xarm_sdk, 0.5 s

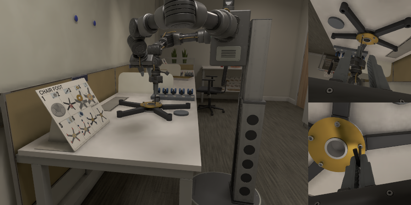R 482 -88 138, 0 0 -100, -70 72 0, 5. L 450 267 306, 0 -71 -71, 100 0 0, 30. Base. Camera 142 1365 429, 23 -94 -24, -97 -24 0
right.set_servo_cartesian([482.4, -87.6, 137.5, -179.8, -0.1, -135.7])
right.set_gripper_position(40)
left.set_servo_cartesian([449.5, 266.9, 306.1, -179.8, 45.1, 90.0])
left.set_gripper_position(229)
base.move(0.0, 0.0, 0.0)

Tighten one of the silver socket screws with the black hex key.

right.set_servo_cartesian([486.9, -88.1, 141.1, -179.9, -0.1, -66.6])
right.set_gripper_position(0)
left.set_servo_cartesian([449.8, 266.8, 305.7, -179.9, 45.0, 90.1])
